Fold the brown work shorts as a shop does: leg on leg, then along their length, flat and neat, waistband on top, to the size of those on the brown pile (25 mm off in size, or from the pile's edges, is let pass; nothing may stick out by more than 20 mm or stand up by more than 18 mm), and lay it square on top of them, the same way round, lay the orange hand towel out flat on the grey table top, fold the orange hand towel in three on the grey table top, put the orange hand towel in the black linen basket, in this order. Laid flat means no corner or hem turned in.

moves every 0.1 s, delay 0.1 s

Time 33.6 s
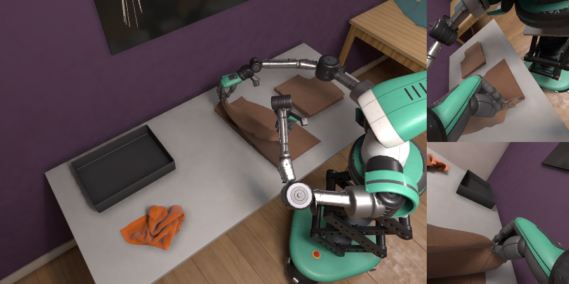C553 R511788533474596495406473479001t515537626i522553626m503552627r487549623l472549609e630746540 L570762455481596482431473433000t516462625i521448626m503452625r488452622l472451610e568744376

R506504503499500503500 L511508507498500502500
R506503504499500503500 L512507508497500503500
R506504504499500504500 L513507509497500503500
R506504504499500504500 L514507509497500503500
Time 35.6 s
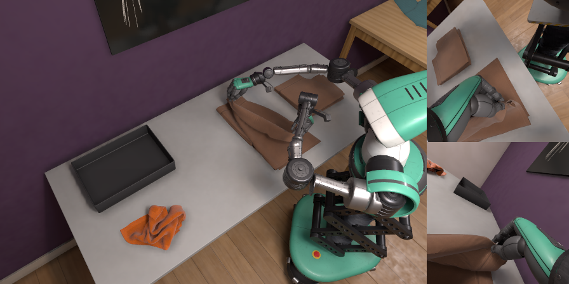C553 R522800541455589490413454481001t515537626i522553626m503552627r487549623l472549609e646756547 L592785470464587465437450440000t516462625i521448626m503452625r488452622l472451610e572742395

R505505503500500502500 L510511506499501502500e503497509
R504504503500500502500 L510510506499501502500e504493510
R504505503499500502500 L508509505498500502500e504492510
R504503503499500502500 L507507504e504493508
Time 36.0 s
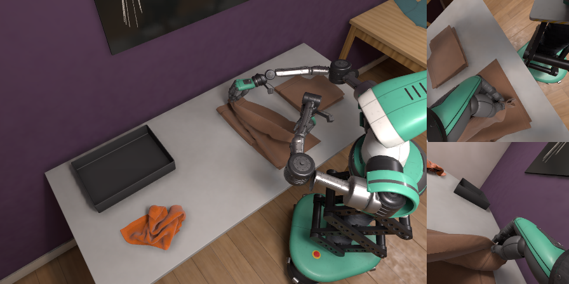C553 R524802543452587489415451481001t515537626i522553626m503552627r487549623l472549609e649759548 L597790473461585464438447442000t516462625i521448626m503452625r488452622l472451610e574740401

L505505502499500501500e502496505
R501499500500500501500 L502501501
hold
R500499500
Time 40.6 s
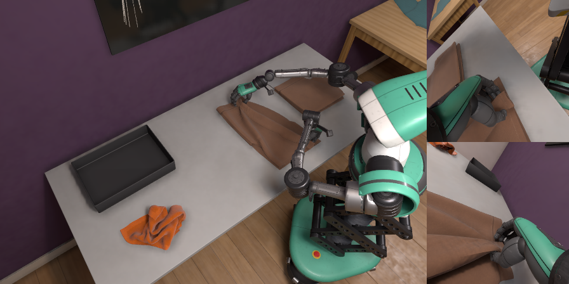C553 R532818550475597494406474479023t516530623i521566624m504568625r488566622l472567609e648761546 L613815484480597483427474437032t515477624i521429625m504429626r488429622l472427609e578768401

R500500500t500499500r500498500l500498500
Rt500498501r500498500
Rt500498501r500498500l500498500
Rt500498501i500501501
hold
Rr500499500l500499500
Ri500499500m500499501
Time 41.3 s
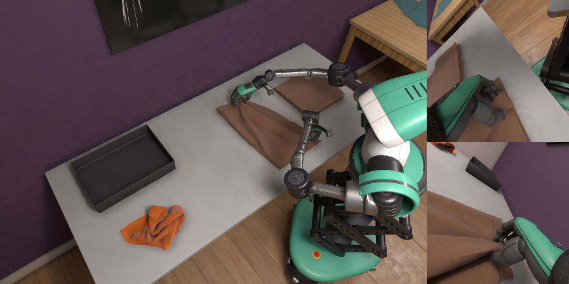C553 R532818550474597494406474479025t515527624i521567626m504568625r488563622l472564609e648761546 L613815484480596483427474437032t515477624i521429625m504429626r488429622l472427609e578769401

Rr500499500
Rr500499500
Rt500501500m500499500r500499500l501499500
Ri500499500r500499500
hold
Rm500499500r500499500l500499500
R500499500500500498500 L500500499501500499500
R499499499501499495500 L499500499504500496500
R498499499502499492500m500499500r500499500 L498500498506501493500
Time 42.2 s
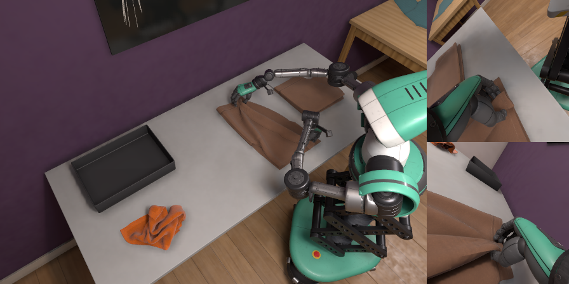C553 R532818550476597494405475479023t515528624i521565625m504566626r488561622l473562609e647761546 L614815484481597484426475437032t515477624i521429625m504429626r488429622l472427609e578769401

R498500499503499490500t500501500 L497500497507501491500
R497499499503498488500i500499500l500499500 L497499497507502491500
R497499499504498487500 L497499497508502490500
R497499499504498487500m500499500 L497500497508502489500
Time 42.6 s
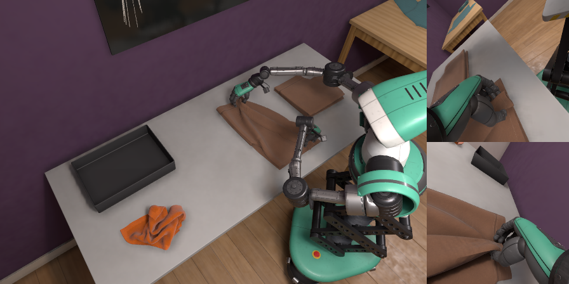C553 R532818549491600498403491475022t515528624i521565625m504566626r488560622l473562609e641759544 L613815484493600494423491437032t515477624i521429625m504429626r488429622l472427609e578773394

R498499499504499487500t500501500r500499500 L497501497508501490500
R498499498503499488500 L498500498508501491500
R498499499503499490500i500499500l500499500 L498500498507501492500
R498500499502499493500m500499500 L498500499504501494500
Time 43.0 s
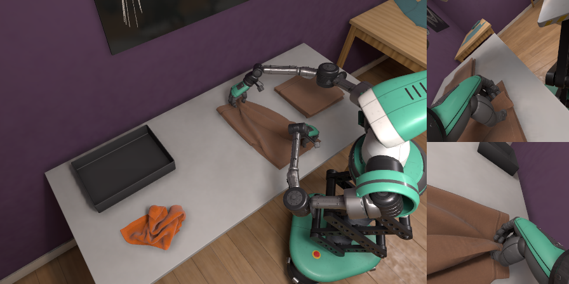C553 R531818549510599503404511474021t515529624i521564625m504565626r488559622l473561609e630757539 L612816483508599507422511439032t515477624i521429625m504429626r488429622l472427609e579781386

Rt500501500 L499500500502501497500
Rr500499500
R501499500
Rm500499500
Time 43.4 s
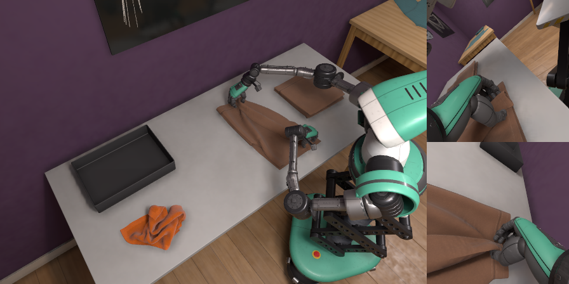C553 R531818549513599504405514473020t516529624i521564625m504564626r488558622l473561609e628756538 L612816483511599509422514439032t515477624i521429625m504429626r488429622l472427609e580782385

R501499500m500500499r500501500l500501500 L501500500t500505500i500495500m500495500r500495500l500495500
R502500501t499495500i500505500m500505500r499508501l499507501 L503500501t500506500i500494500m500494500r500494500l500494500
R504500502t499490500i500511500m500511500r500510500l500511501 L505499503
R505499503t500488500i500512500m500512500r500513500l499515500 L506499504
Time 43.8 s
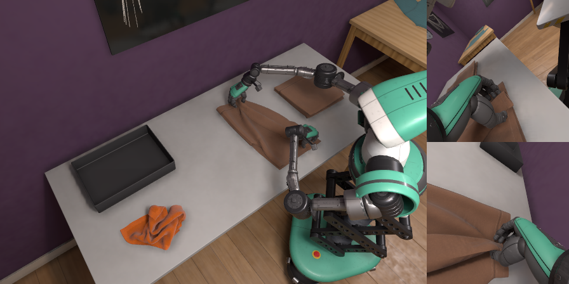C553 R532818549513599504405514473025t515527624i521566625m504567625r487563622l472565610e629756538 L613816483511599509422514439042t515481624i521425625m504425626r488424622l472422609e580782385

R506499504r500511499l500512499 L507499505r500499500l500499500
R507499504t500496500r500509500l501508499e506496505 L508499505
R507500504 L508499505
R507499504 L508500505
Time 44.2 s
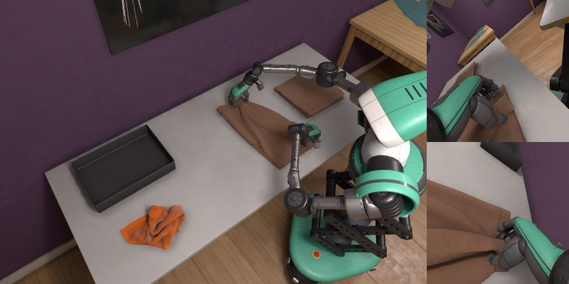C553 R534817551513599504405514473045t515517624i521576625m504577625r487576622l472579609e631756540 L616815485511599509422514439044t515483624i521423625m504423626r488423622l472421609e580782387

R507499504 L509500506
R507499504 L509499506
R508500504 L508499506e499497506
R507500504 L508500506
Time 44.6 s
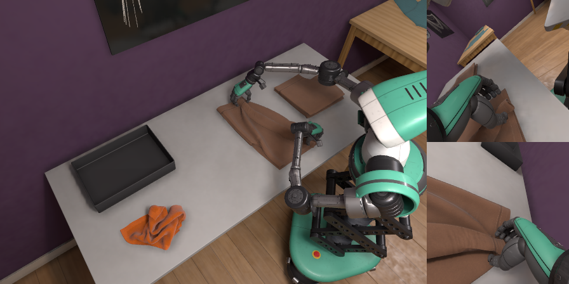C553 R537817553513599504405514473045t515517624i521576625m504577625r488577622l473579609e634755541 L619815488511599509422514439044t515483624i521423625m504423626r488423622l472421609e581782390

R507499504 L508500505
R506499504m500499500 L507499505
R506499503 L506499504
R505499502 L506500504
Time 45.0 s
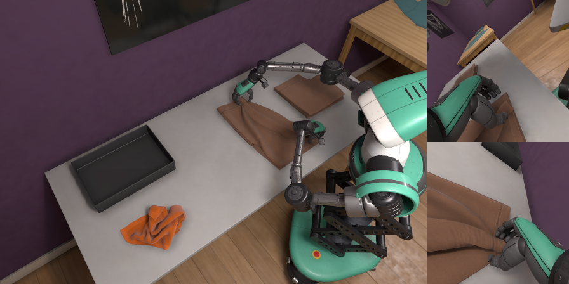C553 R540817554513599504405514473045t515517624i521576625m504577625r488577622l473579609e637755543 L622815490511599509422514439044t515483624i521423625m504423626r488423622l472421609e581781393

R504499502 L504500502
L502500501
hold
R500500500
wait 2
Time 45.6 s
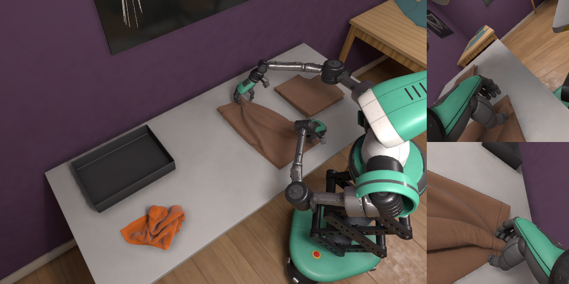C553 R541817555513599504405514473045t515517624i521576625m504577625r488577622l473579609e638755544 L623815491511599509422514439044t515483624i521423625m504423626r488423622l472421609e582781394

R503500502 L503499502
R506499504 L506499504
R509499506 L508500505
R510499506500500499500 L509500506501500499500
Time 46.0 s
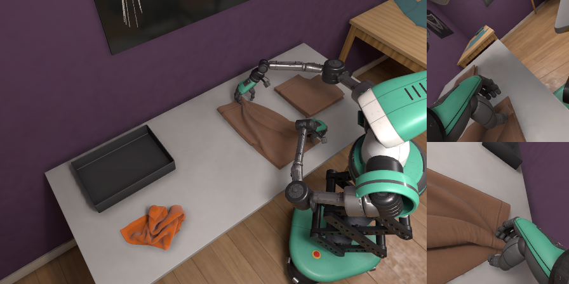C553 R542817556513599504405514473045t515517624i521577625m504577625r488577622l473579609e639755544 L625815492511599509422514439045t515483624i521423625m504423626r488423622l472421609e582781395

R510500506 L510499507t500500501e502498506
R510499506 L510499507e500495507
R511499507 L510499507501500499500e499493507
R512499506 L510500506e499494506
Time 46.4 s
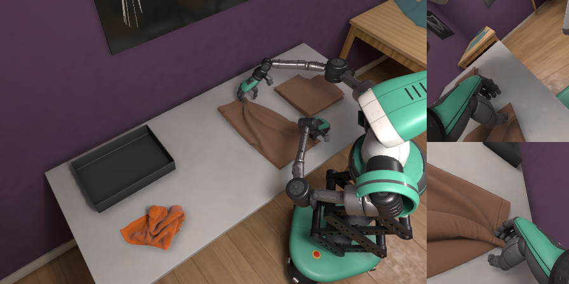C553 R547817559514599504405515474045t515517624i521577625m504577625r488577622l473579609e642754546 L629815495512599510422515440045t515484625i521423625m504423626r488423622l472421609e583780398

R511499506500500499500 L509499506e499493506
R510499504 L509500506500500499500t500500499e499494506
R509497503 L508498506e499493506
R508495503 L507497505e498492506
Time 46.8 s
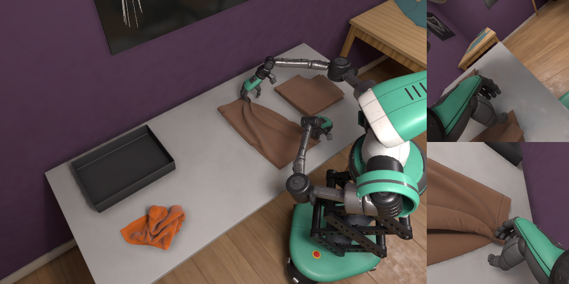C553 R551816561515599504405515473045t515517624i521577625m504577625r488577622l473579609e646754547 L633815498514599510422517440044t515483625i521423625m504423626r488423622l472421609e583778401

R508492502 L507494504501500500500e499493505
R508491501 L506492504
R506489500 L505490503
R506489500 L504490503
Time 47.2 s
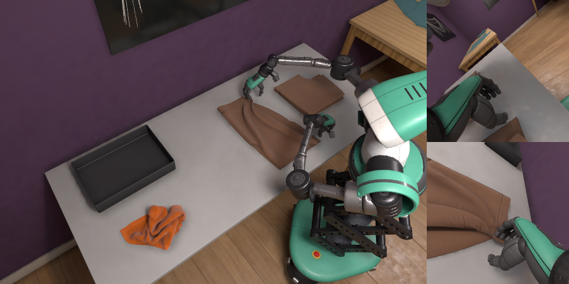C553 R554813562515599504405515473045t515517624i521577625m504577625r488577622l473579609e650752549 L635812500514598511422517440045t515483624i521423625m504423626r488423622l472421609e582775404

R505490499 L503490502
R504491499 L503492502
L502495501
L501498500
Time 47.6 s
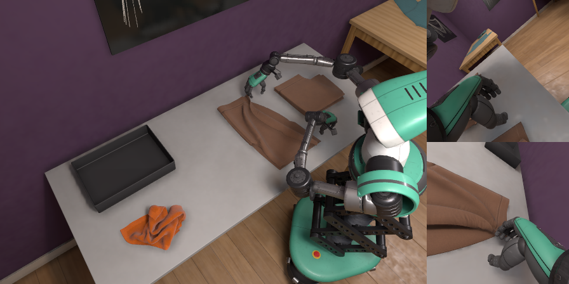C553 R556810562515599504405515474045t515517624i521577625m504577625r488577622l473579609e652752549 L637809501514598511422518440045t515483624i521423625m504423626r488423622l472421609e582773405

hold
hold
hold
R501497497501499500500 L498495496500498500500e493490497
R502495494 L496490493499497500500e488481493
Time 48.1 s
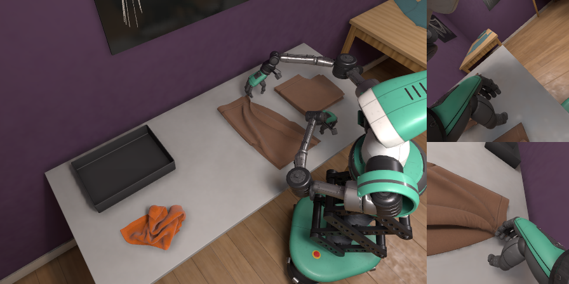C553 R556809561515599504405515473045t515517624i521577625m504577625r488577622l473579609e653751550 L636808500514598511423518439045t515483624i521423625m504423626r488423622l472421609e581772404

R502494492500499499500 L494485490499496500500e488482491
R502494491500499499500 L493484489500496501500e490487489
R503494491500498500500 L493483487500496501500
R503493491 L492482487499495500500
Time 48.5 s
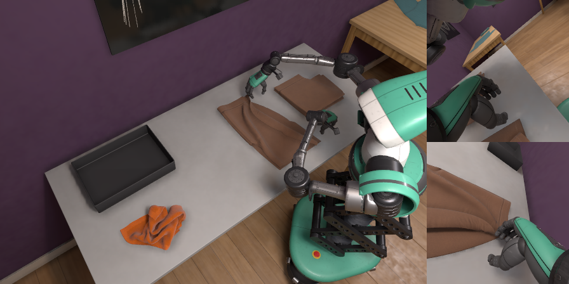C553 R557807558516599505405516472045t515517624i521577625m504577625r488577622l473579609e653751550 L634803496512599511426517435045t515483624i521423625m504423626r488423622l472421609e578767401

R503493490500499500500 L491481486499495500500
R503493488500499499500 L490481485499495501500
R503494488500498499500 L489482484499494501500
R503494487500498499500 L489483483499494501500
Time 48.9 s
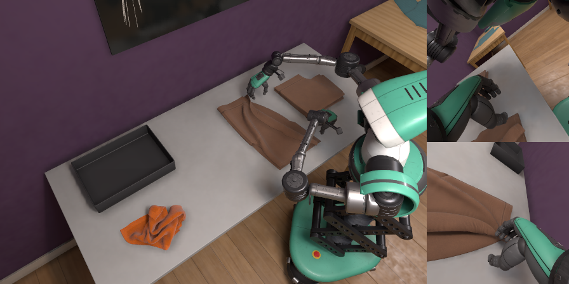C553 R558805554516599505406516470045t515517624i521577625m504577625r488577622l473579609e655750550 L630795490511599511431515430045t515483624i521423625m504423626r488423622l472421609e574763395

R504495487500498499500 L488485483499494500500
R504496487500498500500 L487487482499494500500
R504498486500498500500 L485489481499492500500
R504499485500498499500 L484490480498490501500
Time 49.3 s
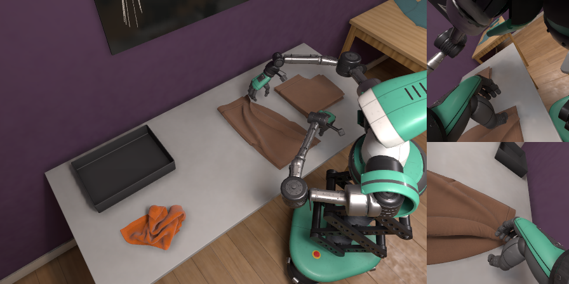C553 R559803548516599506407517467045t515517624i521577625m504577625r488577622l473579609e657749551 L624789482509599511439514422045t515483624i521423625m504423626r488423622l472421609e570759384

R503500484500497499500 L484491479498490501500
R503501483500497499500 L484492479498490500500
R503501482500497500500e502496501 L482492479498489500500
R503501483500497500500 L482492478498489500500
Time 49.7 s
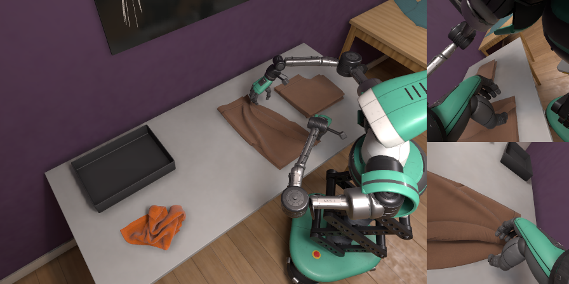C553 R561803542517598507409518464045t515517624i521577625m504577625r488577622l473579609e657749551 L618786474507599510450512415045t515483624i521423625m504423626r488423622l472421609e569757376

R503501483500497499500 L482492477498489501500
R504501482500497499500 L481492477498489501500
R504502481500497499500 L480493477498489500500
R503502482501497500500 L480494477498489500500
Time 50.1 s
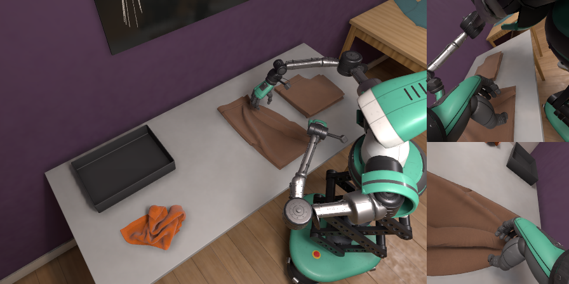C553 R562804534517598508411519459045t515517624i521577625m504577625r488577622l473579609e658749551 L609782464505600509466510406045t515483624i521423625m504423626r488423622l472421609e569754360

R503503482501497500500 L480494476498489500500
R503503482500497499500 L479494476498489501500
R503503483500497499500 L479494476498489501500
R503503484500497500500 L479495477498490500500
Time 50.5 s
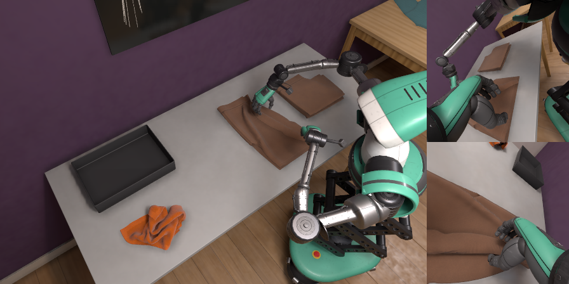C553 R563805527518598509412520456045t515517624i521577625m504577625r488577622l473579609e657749551 L601780455503600507480508402045t515483624i521423625m504423626r488423622l472421609e571752351

R504504485500497500500 L479495477498490500500
R504504485500497499500 L478496477498490500500
R504504486500497499500 L478496477498490501500
R504504487500497500500 L479497477498490500500
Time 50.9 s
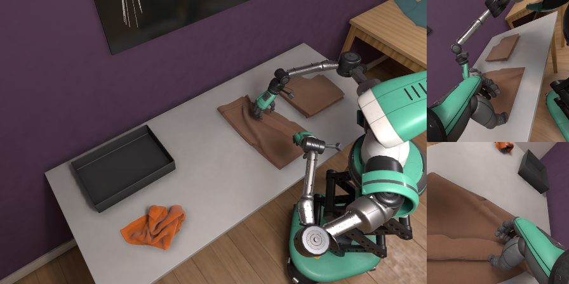C553 R564807521518598510415520452045t515517624i521577625m504577625r488577622l473579609e657750551 L592778445502600505494505400045t515483624i521423625m504423626r488423622l472421609e576751339

R504504489500498500500 L480497478498490500500
R504505490 L480498479498491500500e514493479
R503506491 L480498480498491501500
R503507492 L480498480498492501500
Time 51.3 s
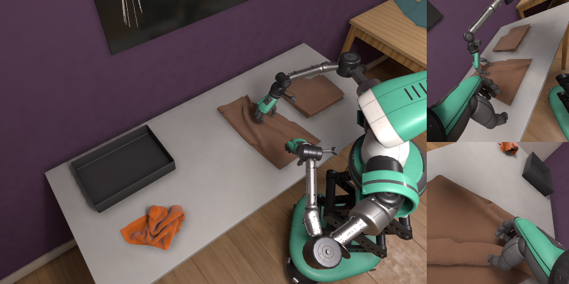C553 R566809516518598511416521450045t515517624i521577625m504577625r488577622l473579609e657750551 L584777436501600503508503400045t515483624i521423625m504423626r488423622l472421609e581749329

R503510493 L481499481499492500500
R503510494 L482499482499492500500
R503509494 L483499483499493500500
R503509495 L484499484499494501500
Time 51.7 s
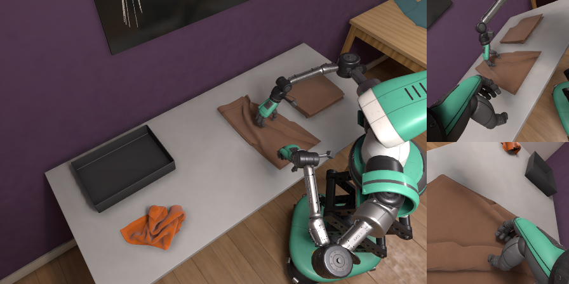C553 R567813513518598511416521450045t515517624i521577625m504577625r488577622l473579609e657751550 L575777427501600502520501402045t515483624i521423625m504423626r488423622l472421609e588748321

R503508496 L486499486499494501500
R502507496 L488500488499495500500
R501504498 L492500492499497500500
hold
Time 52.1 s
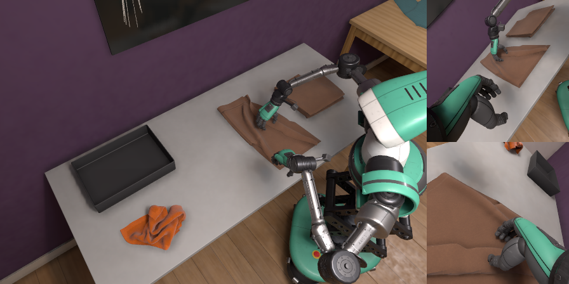C553 R568816512518598510416521450045t515517624i521577625m504577625r488577622l473579609e657752550 L570777422500600501527500404045t515483624i521423625m504423626r488423622l472421609e591747318

hold
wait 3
R503500502
R506501504
R509502506
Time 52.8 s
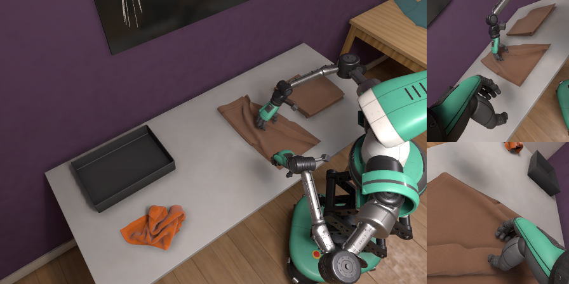C553 R568816512518598511416521450045t515517624i521577625m504577625r488577622l473579609e657752550 L570777422500600500527500404045t515483624i521423625m504423626r488423622l472421609e591747318

R509501506
R509500507
R510500507
R511500507
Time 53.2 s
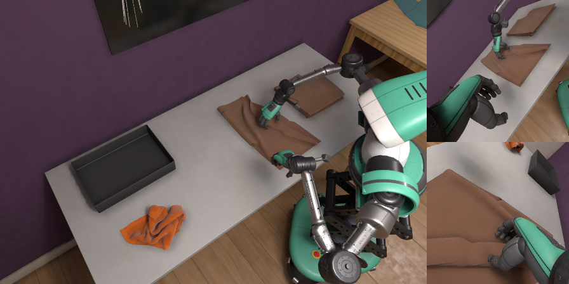C553 R572816514517598511416520450045t515517624i521577625m504577625r488577622l473579609e661751551 L570776422500600500527500404045t515483624i521423625m504423626r488423622l472421609e591747318

R511500507
R511499508
R511500508
R511500507
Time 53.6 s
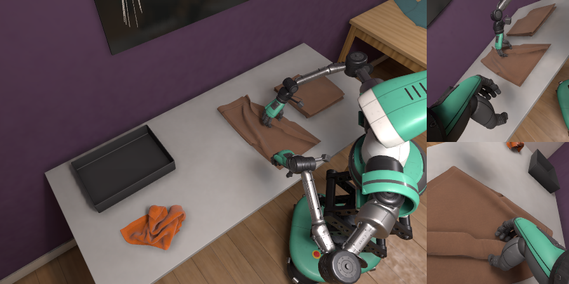C553 R576816518518598510416520450045t515517624i521577625m504577625r488577622l473579609e666750552 L570777422500600500527500404045t515483624i521423625m504423626r488423622l472421609e591747318

R512500507
R512500507
R511500508
R511500508
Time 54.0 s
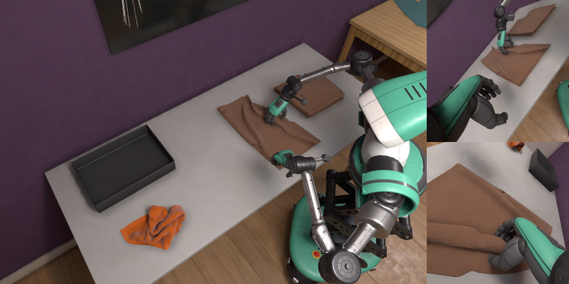C553 R582817521518598511416520450045t515517624i521577625m504577625r488577622l473579609e673748552 L570777422500600500527500404045t515483624i521423625m504423626r488423622l472421609e591747318

R510500507
R510500506
R509499506
R509499506
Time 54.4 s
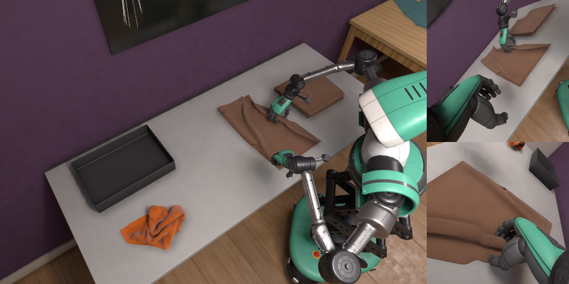C553 R585817524518598511416520450045t515517624i521577625m504577625r488577622l473579609e676748552 L570777422500600500527500404045t515483624i521423625m504423626r488423622l472421609e591747318

R508500505
R505500503
hold
R500500500
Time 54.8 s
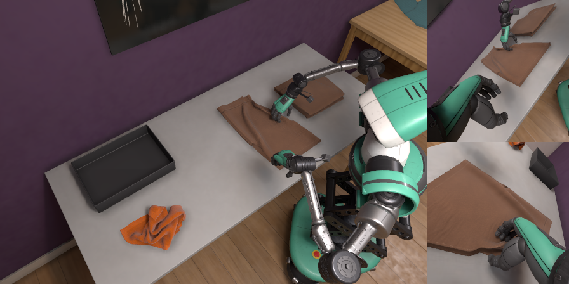C553 R589817526518598511416521450045t515517624i521577625m504577625r488577622l473579609e680746551 L570777422500600500527500404045t515483624i521423625m504423626r488423622l472421609e591747318

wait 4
R499499505
R498499511
R496499514
R496500515
